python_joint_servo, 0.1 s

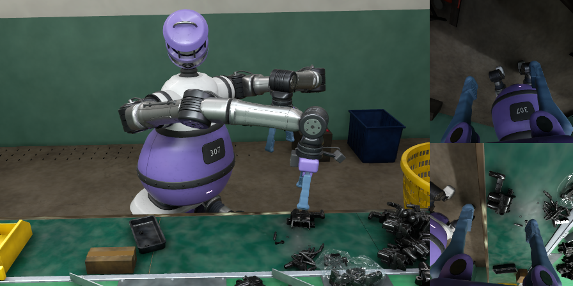R joints 109 4 -125 36 -52 92 -9, 649 -147 844, -6 -3 -100, 57 -82 0, 100. L joints 101 16 -80 93 -79 102 -101, 444 28 881, 0 0 -100, 0 -100 0, 100. Torso joints 18. Camera 1154 -986 1405, -65 65 -39, 71 70 -2
right.servo_j([1.905, 0.062, -2.175, 0.626, -0.916, 1.600, -0.159])
right.gripper.move(0.100)
left.servo_j([1.759, 0.275, -1.397, 1.620, -1.374, 1.783, -1.758])
left.gripper.move(0.100)
torso.move(0.018)

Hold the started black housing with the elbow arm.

right.servo_j([1.883, 0.079, -2.181, 0.698, -0.935, 1.533, -0.118])
right.gripper.move(0.086)
